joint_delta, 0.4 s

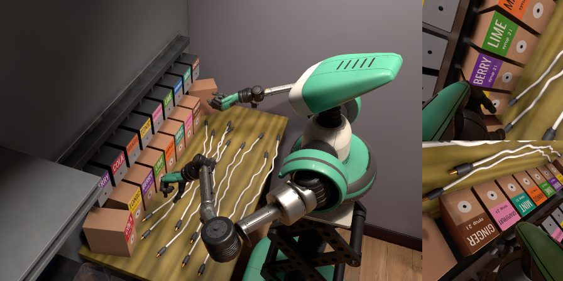R joints -1 74 -15 106 -42 -1 -2, 571 -383 190, 97 -26 2, 24 86 -44, 16, tips 15 25 125, 15 68 126, 6 43 74, -10 40 66, -21 39 59. L joints 76 53 -87 116 30 -78 49, 512 196 144, 10 41 -91, -97 25 0, 16, tips 15 -25 125, 15 -68 126, 6 -43 74, -10 -40 66, -22 -39 60. Torso joints 275. Base. Camera 45 981 1264, 27 -68 -68, -93 -36 0

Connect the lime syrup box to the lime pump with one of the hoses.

R540470427522588368542500t500500500i500500500m500500500r500500500l500500500 L493502476471452513480501t500500500i500500500m500500500r500500499l500500500 B500500500
